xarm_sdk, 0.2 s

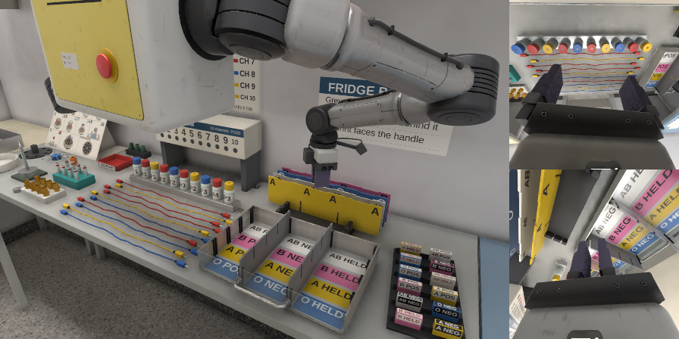R 406 -165 198, 0 0 -100, -70 -71 0, 16. L 393 369 310, 6 -6 -100, -6 -100 5, 94. Base. Camera -354 -528 609, 72 56 -41, 61 -79 -1
right.set_servo_cartesian([405.7, -165.1, 198.4, 179.9, 0.2, -44.8])
right.set_gripper_position(141)
left.set_servo_cartesian([393.0, 368.8, 309.8, 176.9, -3.4, -3.3])
left.set_gripper_position(850)
base.move(0.0, 0.0, 0.0)

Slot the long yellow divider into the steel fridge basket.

right.set_servo_cartesian([437.3, -151.5, 206.4, 180.4, 0.0, -54.3])
left.set_servo_cartesian([393.1, 368.8, 310.0, 176.9, -3.4, -3.3])
base.move(0.0, 0.1, 0.0)
